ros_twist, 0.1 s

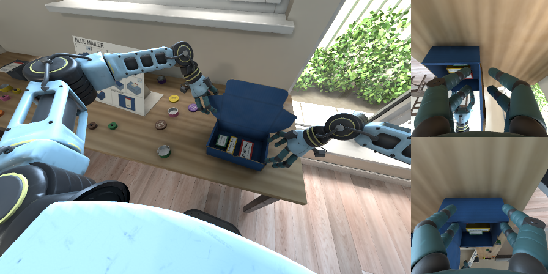R 440 -130 77, 0 43 -90, -100 0 0, 77, tips 19 -47 131, 19 47 131, -19 47 131, -19 -47 131. L 529 144 138, 1 -53 -85, 100 -1 2, 29, tips 18 23 131, 19 -22 131, -19 -23 131, -19 23 131. Base. Head 20 55. Camera 118 25 536, 53 20 -82, 34 -94 0

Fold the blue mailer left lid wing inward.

right_twist: {linear: {x: 0.004, y: 0.001, z: -0.002}, angular: {x: 0.00, y: 0.00, z: 0.00}}
right_gripper: {position: 0.078}
right_thumb: {thumb_x: 0.000, thumb_y: 0.000, thumb_z: 0.000}
right_index: {index_x: 0.000, index_y: 0.000, index_z: 0.000}
right_middle: {middle_x: 0.000, middle_y: 0.000, middle_z: 0.000}
right_ring: {ring_x: 0.000, ring_y: 0.000, ring_z: 0.000}
left_twist: {linear: {x: 0.004, y: -0.001, z: -0.004}, angular: {x: 0.00, y: 0.00, z: 0.00}}
left_gripper: {position: 0.029}
left_thumb: {thumb_x: 0.000, thumb_y: 0.000, thumb_z: 0.000}
left_index: {index_x: 0.000, index_y: 0.000, index_z: 0.000}
left_middle: {middle_x: 0.000, middle_y: 0.000, middle_z: 0.000}
left_ring: {ring_x: 0.000, ring_y: 0.000, ring_z: 0.000}
cmd_vel: {linear: {x: 0.000, y: 0.000}, angular: {z: 0.00}}
head: {pan: 0.00, tilt: 0.00}
